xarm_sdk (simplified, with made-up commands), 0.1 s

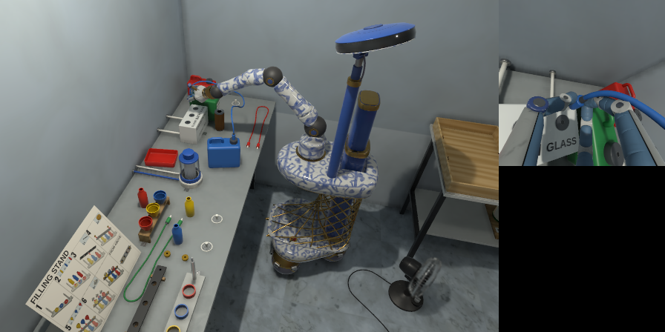R 772 -168 208, 74 -45 -50, -44 -88 14, 9, tips 0 -16 146, 7 8 143, -2 10 141. Base. Camera 96 1620 1415, 13 -72 -68, -98 -21 3
arm.set_servo_cartesian([772.0, -168.0, 207.7, 164.0, -59.0, -12.8])
arm.set_gripper_position(52)
arm.move_thumb(0.0, -16.3, 145.6)
arm.move_index(7.2, 7.6, 142.7)
arm.move_middle(-1.6, 10.1, 141.0)
base.move(0.0, 0.0, 0.0)

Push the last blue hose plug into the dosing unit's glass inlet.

arm.set_servo_cartesian([773.0, -167.8, 206.6, 164.1, -59.1, -12.9])
arm.set_gripper_position(181)
arm.move_thumb(0.0, 15.7, 124.6)
arm.move_index(-21.3, -12.4, 115.2)
arm.move_middle(20.8, -11.9, 116.5)
base.move(0.0, -0.2, 0.0)
